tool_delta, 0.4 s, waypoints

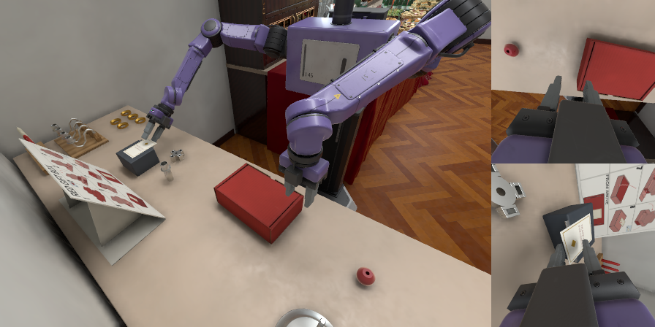R -456 523 781, -52 58 -64, -36 -82 -45, 36. L 96 440 360, 0 100 0, -72 0 69, 44. Base. Camera 1393, -6 67 74, 100 9 0

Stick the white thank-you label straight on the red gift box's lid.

R500500500500501499487 L500500500 B500500500
